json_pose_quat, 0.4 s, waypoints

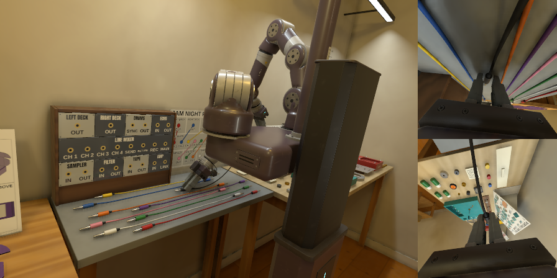R 343 -375 298, 0 -64 -77, 100 1 0, 12. L 399 35 19, 13 62 -77, -98 20 -1, 22. Base. Camera -372 647 456, 72 -66 -21, -65 -75 12
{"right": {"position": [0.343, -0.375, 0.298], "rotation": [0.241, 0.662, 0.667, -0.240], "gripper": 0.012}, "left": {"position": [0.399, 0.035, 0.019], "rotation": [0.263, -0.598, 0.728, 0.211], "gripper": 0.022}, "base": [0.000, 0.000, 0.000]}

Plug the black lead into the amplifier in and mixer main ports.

{"right": {"gripper": 0.000}, "left": {"position": [0.399, 0.034, 0.024], "rotation": [0.265, -0.591, 0.733, 0.208], "gripper": 0.000}}
